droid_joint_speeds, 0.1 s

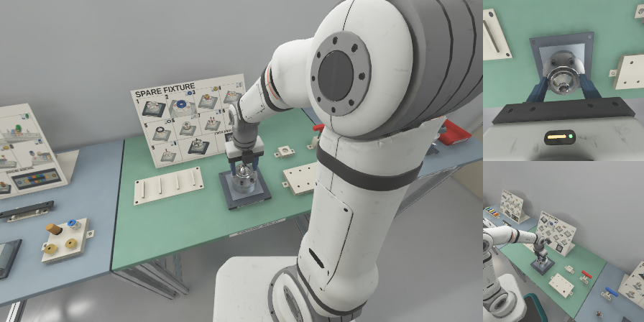R joints -21 10 126 0 44 4, 421 140 957, -1 0 -100, 29 -96 0, 63. Torso joints 462. Camera 1 150 1489, 65 0 -76, 0 -100 0

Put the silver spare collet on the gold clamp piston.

[0.00, 0.04, 0.00, 0.00, -0.05, -0.01, 0.50, 0.000]
